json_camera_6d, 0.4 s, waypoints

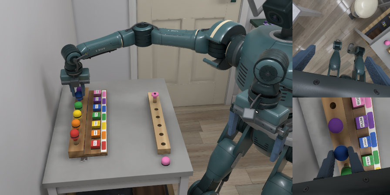R -287 -19 1318, -3 68 73, 99 -6 9, 30. L 259 110 759, 0 83 55, -64 -43 64, 110. Base. Camera 819, 0 -83 -55
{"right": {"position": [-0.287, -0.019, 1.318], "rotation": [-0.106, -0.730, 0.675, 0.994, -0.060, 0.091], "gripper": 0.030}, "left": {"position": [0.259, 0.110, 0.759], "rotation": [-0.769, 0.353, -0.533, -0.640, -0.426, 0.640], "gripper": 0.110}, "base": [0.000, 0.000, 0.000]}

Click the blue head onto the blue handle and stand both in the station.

{"right": {"position": [-0.287, -0.008, 1.328], "rotation": [-0.106, -0.731, 0.674, 0.994, -0.060, 0.092], "gripper": 0.020}, "left": {"position": [0.259, 0.110, 0.759], "rotation": [-0.769, 0.353, -0.533, -0.640, -0.426, 0.640], "gripper": 0.110}, "base": [0.000, 0.000, 0.000]}
